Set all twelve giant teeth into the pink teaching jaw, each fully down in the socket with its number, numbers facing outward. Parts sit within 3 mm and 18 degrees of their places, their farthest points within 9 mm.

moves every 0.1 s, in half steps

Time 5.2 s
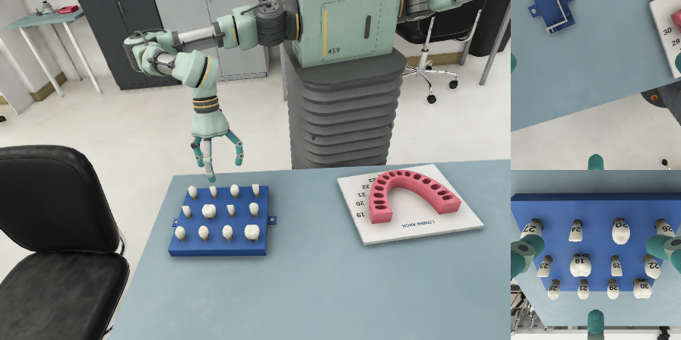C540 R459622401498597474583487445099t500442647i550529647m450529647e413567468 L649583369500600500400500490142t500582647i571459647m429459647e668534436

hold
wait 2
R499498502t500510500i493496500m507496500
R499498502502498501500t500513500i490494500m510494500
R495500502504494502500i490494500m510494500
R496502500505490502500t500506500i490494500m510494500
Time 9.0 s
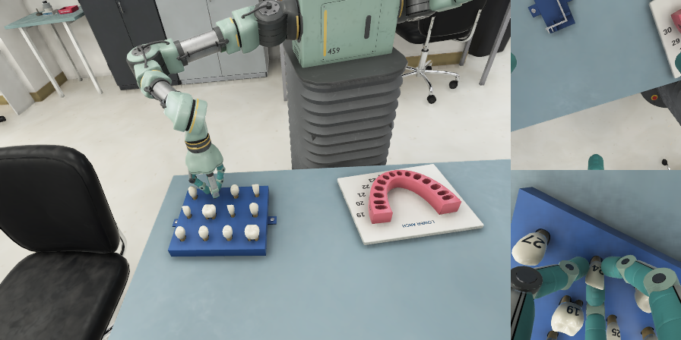C540 R452642400500600500599500488014t500484647i513507648m487507648e415573459 L649583369500600500400500490142t500582647i571459647m429459647e668534436

R502464501t500505497i492496495m508496495
R505434502500498500500t500510495i485492491m515492491
R514412502500496500500t500514493i481490488m519490488
R540400503500494500500i482490489e508478473
R569406503500492500500t500512494e518480451
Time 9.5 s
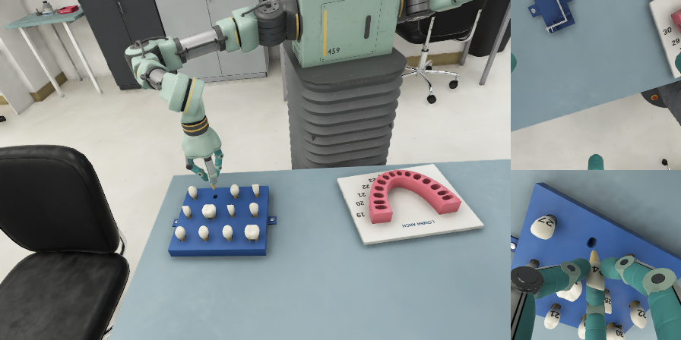C540 R455627400500600500599500490011t500486646i511506646m489506646e415570458 L649583369500600500400500490142t500582647i571459647m429459647e668534436

R598432500500490500500
R616462502502490501500
R627484500500490500500
R631492502500490500500
R631496502500490500500
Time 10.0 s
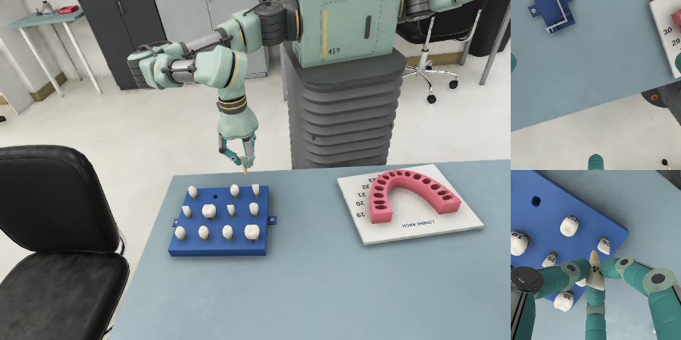C540 R481618399500600500600500498011t500486646i511506646m489506646e424569440 L649583369500600500400500490142t500582647i571459647m429459647e668534436

R630496504500490500500 L500496504
R630496504501490498500
R630496504501490498500
R631498502500490500500
R631498502500490500500
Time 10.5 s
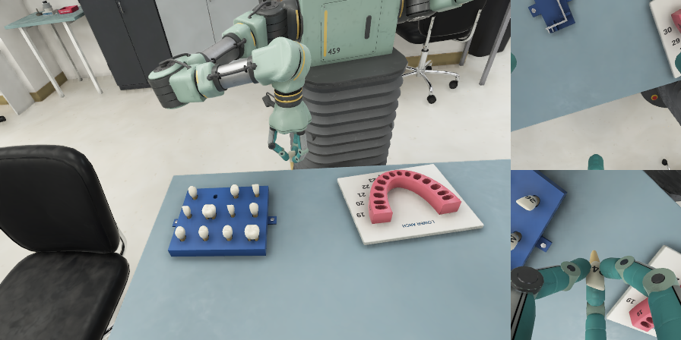C540 R511618399500600500600500506011t500486646i511506646m489506646e444572418 L649583369500600500400500490142t500582647i571459647m429459647e668534437

R631498502498490499500
R628496503499492497500
R628496503499492497500
R628496503501490498500
R628498503500490500500
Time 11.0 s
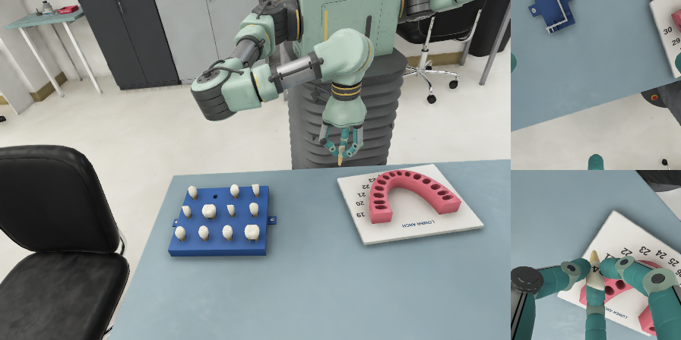C540 R538618399500600500599500512011t500486646i511506646m489506646e472573403 L649583369500600500400500490142t500582647i571459647m429459647e668534437

R626498502500490500500
R617498502498490499500
R604500503499492497500
R582508502499494497500
R558514502500496500500
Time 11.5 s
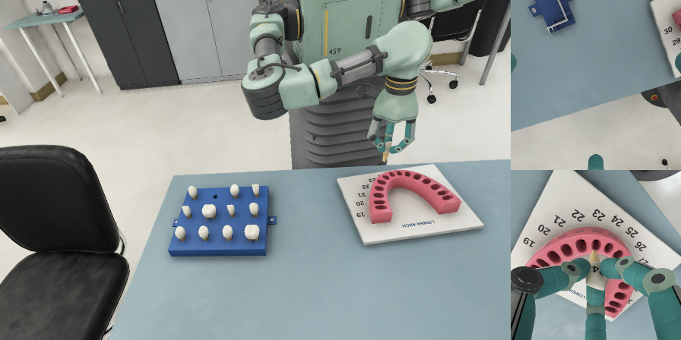C540 R565618399500600500598500519011t500486646i511506646m489506646e498572398 L650583369500600500400500490142t500582647i571459647m429459647e668534437

R532512501500496500500
hold
R499498502499500497500
hold
hold
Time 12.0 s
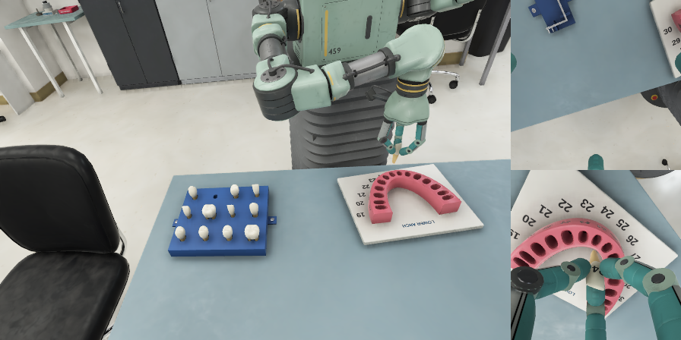C540 R571620399500600500598500521011t500486646i511506646m489506646e502573398 L649583369500600500400500490142t500582647i571459647m429459647e668534437

R499508502501500498500
R503520503502500496500
R503534503502500496500
R500540504502500496500
R498544504
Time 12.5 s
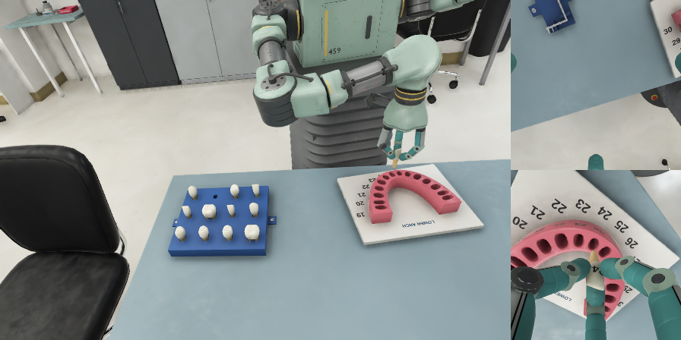C540 R572626400502600501598498521011t500486646i511506646m489506646e502578398 L649583369500600500400500490142t500582647i571459647m429459647e668534437

R497546503
R499540502
R498534504
R499526502
R497524501
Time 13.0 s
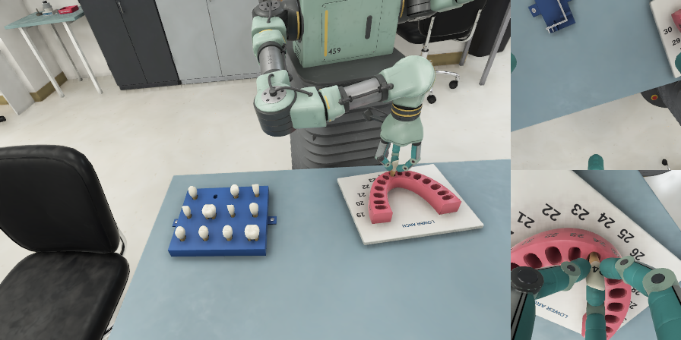C540 R572635400503600501598497521011t500486646i511506646m489506646e501585400 L649583369500600500400500490142t500582647i571459647m429459647e668534437

R497526501
R497526503
R497522503
R497516501
R497516501
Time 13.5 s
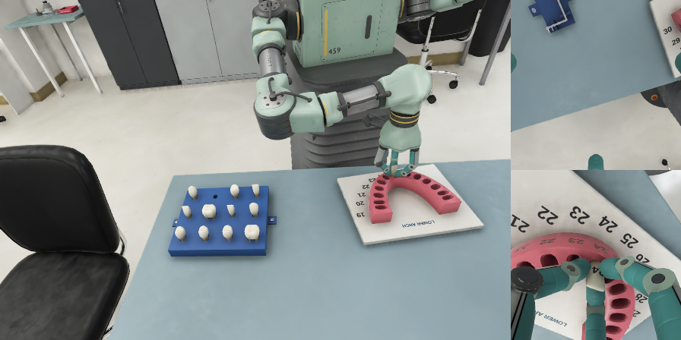C540 R572639400503600501598497521010t500486646i511506646m489506646e501587400 L649583369500600500400500490142t500582647i571459647m429459647e668534437

hold
hold
R497508503t500506497i491495495m509495495
R497502503t500500501i499500500m500500501
Rt500499500i501501500m499501500
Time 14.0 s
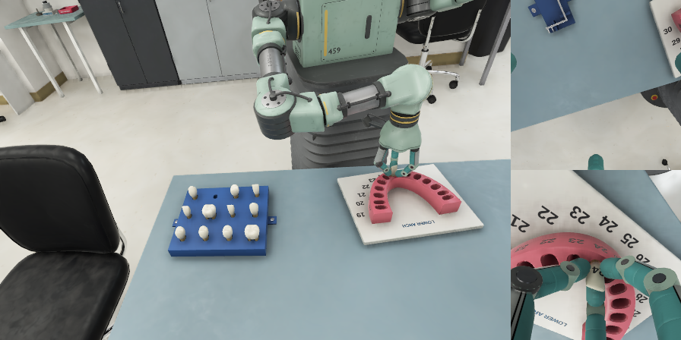C540 R572639400503600501598497521012t500486646i512507646m488507646e501587400 L649583369500600500400500490142t500582647i571459647m429459647e668534436

R498500504t500497500i502501500m498501500
R498486504t500496500i503501500m497502500
R495466502t500493500i507504500m493504500
R480442500t500495500
R458432496500502500500t500497500i504503500
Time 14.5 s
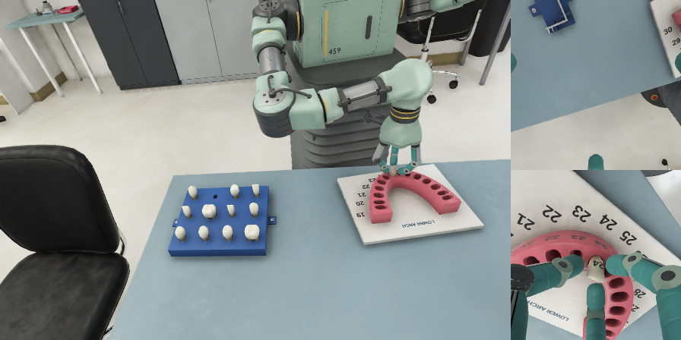C540 R571634400502600501598497521026t500478646i518510646m482510646e500584399 L649583369500600500400500490142t500582647i571459647m429459647e668534437

R424440492500506500500
R395460490500508500500
R376482488500510500500
R371492486500510500500
R371496486499510502500
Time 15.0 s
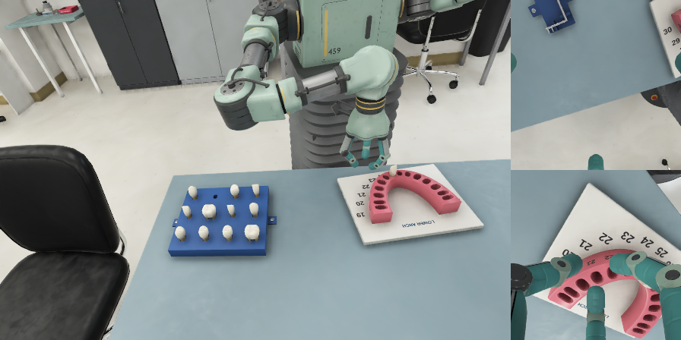C540 R551626397503600501599497516029t500478646i519511646m480511646e478579402 L649583369500600500400500490142t500582647i571459647m429459647e668534437

R372498486501508503500
R372498486501508503500
R372498486501508503500
R372498486499510502500
R372498486500510500500
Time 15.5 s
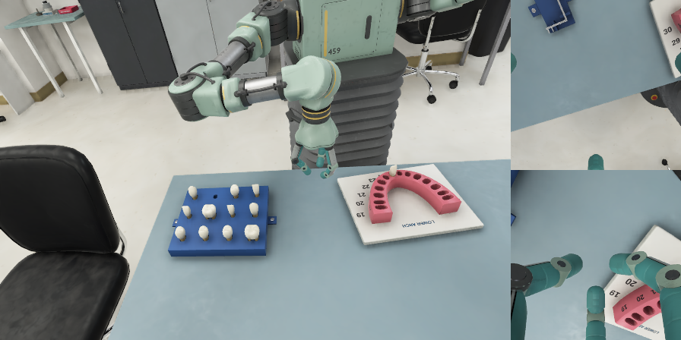C540 R519626393502600501600498508029t500478646i519511646m480511646e452576413 L649583369500600500400500490142t500582647i571459647m429459647e668534437

R372498486500508500500
R372498486499508502500
R374498487499508502500
R372498486499510502500
R373498485499510502500
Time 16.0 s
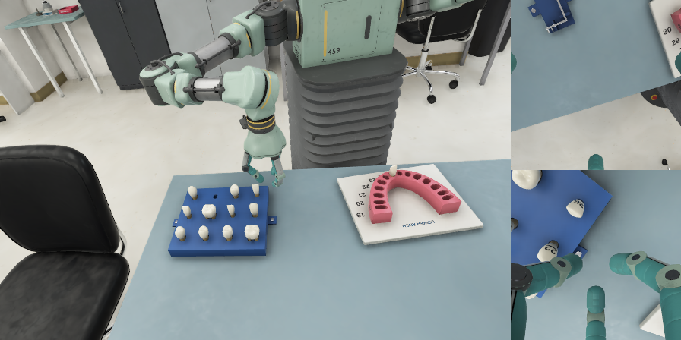C540 R490626390502600501600498501029t500478646i519511646m480511646e432573430 L649583369500600500400500490142t500582647i571459647m429459647e668534437

R373496485499510502500
R374498487499508502500
R374496487499508502500
R374498487499508502500
R375500485499510502500
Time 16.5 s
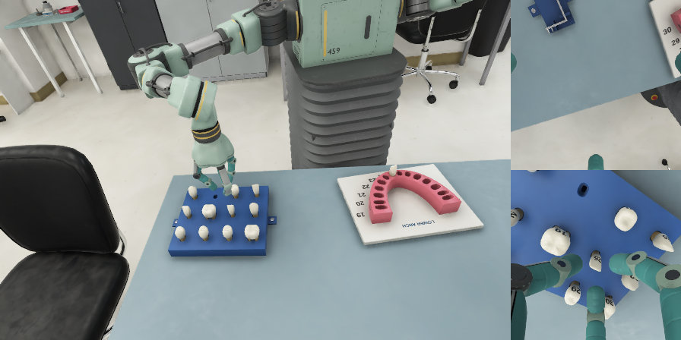C540 R460626386501600500600499494029t500478646i520511646m480511646e421570445 L649583369500600500400500490142t500582647i571459647m429459647e668534437

R379510487499510502500
R387522488499508502500
R416544493499506502500
R448560494499504502500
R478562499
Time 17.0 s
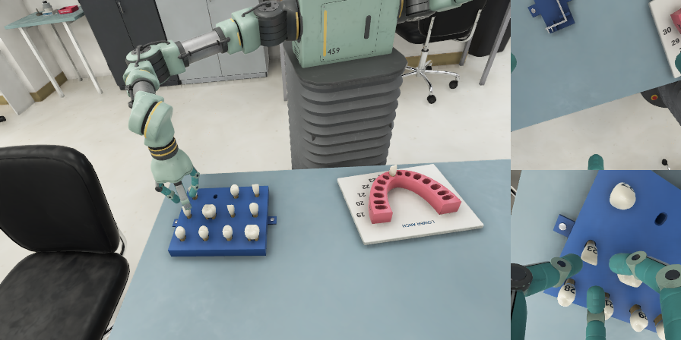C540 R438632384501600500599499489029t500478646i519511646m480511646e418571451 L649583369500600500400500490142t500582647i571459647m429459647e668534437

R496550500
R501528503
hold
hold
hold
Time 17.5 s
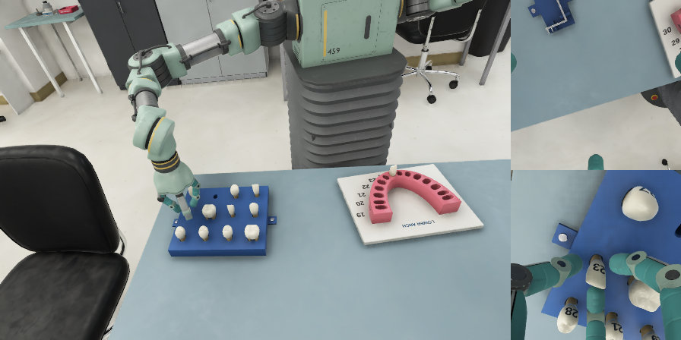C540 R436641383500600500599500488029t500478646i519511646m480511646e419574451 L649583369500600500400500490142t500582647i571459647m429459647e668534437

R502500501t500503500i497498500m503498500
R502502501t500504500i496498500m504498500
Ri496498500m504498500
Rt500504500i496497500m504498500
Rt500504500i496497500m504498500
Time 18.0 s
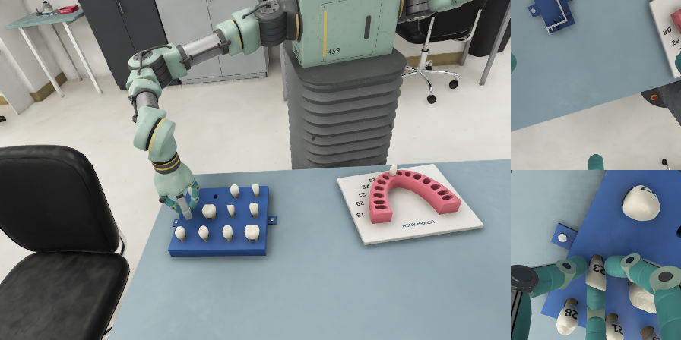C540 R437641383500600500599500488019t500483646i515508647m485509647e419574451 L649583369500600500400500490142t500582647i571459647m429459647e668534437

R501494503t500504500i496497500m504498500
R501482503t500504500i495498500m504497500
R502462501t500502499i496498498m504498498
R506432501500498500500t500507496i489494493m511494493
R516410503500494500500t500513493i483490488m517490488
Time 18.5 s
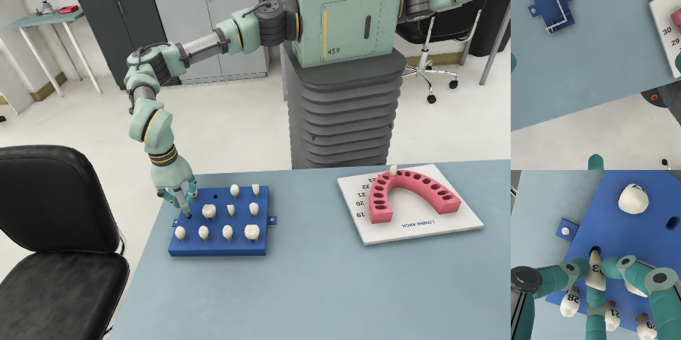C540 R437636383500600500599500488013t500485646i512507647m487507646e418572451 L649583369500600500400500490142t500582647i571459647m429459647e668534437

R541400507500488500500t500514493i482490488m518490488
R569408512500484500500t500513493m517490489
R599434514500482500500
R619462514500482500500
R629484516500482500500
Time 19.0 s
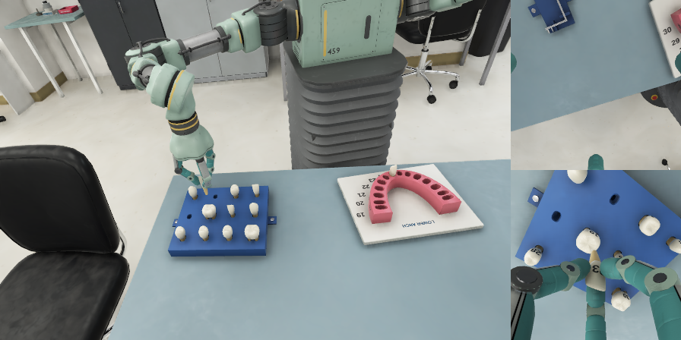C540 R453619385500600500600500500012t500486645i512506646m488507646e420568447 L649583369500600500400500490142t500582647i571459647m429459647e668534437

R630492517500482500500
R630496517500482500500e540500435
R630496517500480500500e546504431
R630496517501480498500e555508426
R630496517501482498500e567510420
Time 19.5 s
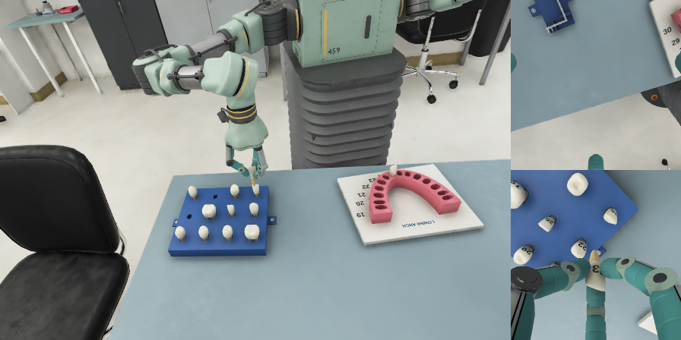C540 R486618389500600500599500517012t500486645i512506646m488507646e429569433 L649583369500600500400500490142t500582647i571459647m429459647e668534437

R629498516501482498500
R629498516500482500500
R629496516500482500500
R630496517500482500500
R630498517501482498500
